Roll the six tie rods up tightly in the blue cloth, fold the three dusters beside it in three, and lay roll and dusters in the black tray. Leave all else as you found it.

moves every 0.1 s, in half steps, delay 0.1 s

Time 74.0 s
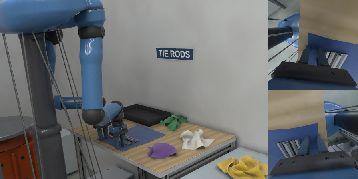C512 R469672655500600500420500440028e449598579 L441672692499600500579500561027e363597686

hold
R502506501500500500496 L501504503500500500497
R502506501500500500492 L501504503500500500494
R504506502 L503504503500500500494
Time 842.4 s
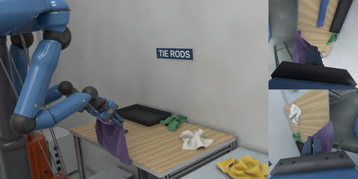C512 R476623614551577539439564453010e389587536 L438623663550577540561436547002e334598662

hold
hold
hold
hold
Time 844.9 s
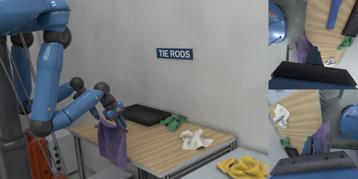C512 R480629616533591526428542445010e402596550 L441629666533591526572458556002e346600655

R532508525 L532510525
R532510525 L533512524
R532514525 L532512525
R534516526 L532514525
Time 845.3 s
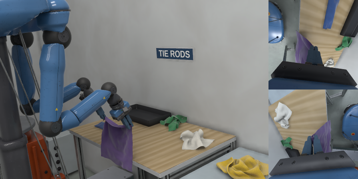C512 R487631622533591526428542445010e409599556 L449632672533591526572458556002e353601655

R533516524 L533516524
R531516523 L531516523
R531518525 L531518525
R531518525 L529520524
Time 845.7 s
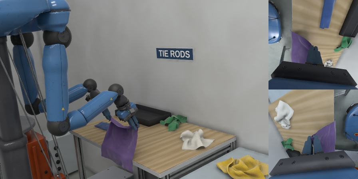C512 R495635628533591526428542445010e416600562 L456635677533591526572458556002e360601655

R530518522 L531518523
R530520522 L531518525
R531520525 L529518524
R530518522 L528520521
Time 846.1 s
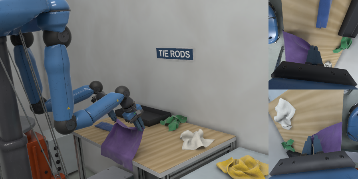C512 R502640633533591526428542445010e422601567 L463640683533591526572458556002e366601656

R528518521 L528518521
R526518520 L528518521
R526518520 L526518520
R526518520 L526518520
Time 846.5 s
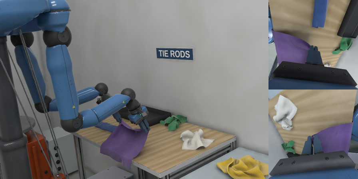C512 R508644638533591526428542445010e428601572 L470644688533591526572458556002e372600657

R528518521 L526518520
R528518521 L528518521
R526518520 L526520520
R526518520 L526518520
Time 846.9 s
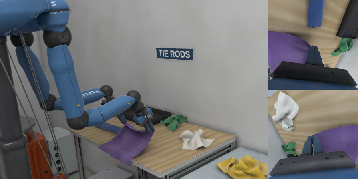C512 R514648643533591526428542445010e433600577 L476649693533591526572458556002e378599659

R526520520 L527518518
R526518520 L527518518
R523516517 L524516519
R513508510 L512510512
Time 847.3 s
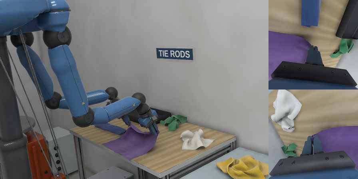C512 R520653648533591526428542445010e439599581 L482653697533591526572458556002e385597662

hold
R498498499
L499496497
hold
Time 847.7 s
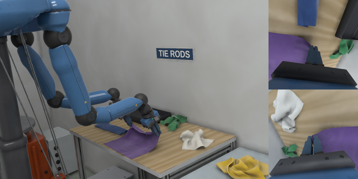C512 R522654649533591526428542445010e441599583 L483654699533591526572458556002e387596662

hold
R503510499504500495500 L506510505502500495500
R503520499507500490500 L509520509508500488500
R501522498510500487500 L509522510510500487500
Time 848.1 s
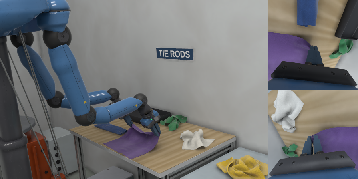C512 R522655649535590527429544445010e440599582 L484655699535590527571456555002e387596662

R498520495511500485500 L505520509510500487500
R495520491511500485500 L503518503510500487500
R492516492510500487500 L498518499510500487500
R489514491507500490500 L493514497507500490500
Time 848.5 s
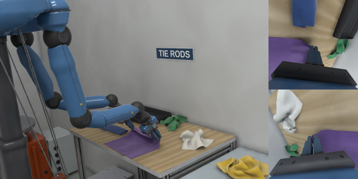C512 R522660648544584534434555449010e435600578 L485660701543584534566446551002e384597661

R483512488505500494500 L487512494505500494500
R482510487505500494500 L486510492505500494500
R482510486505500494500 L483510488505500494500
R482510487 L483508488505500494500
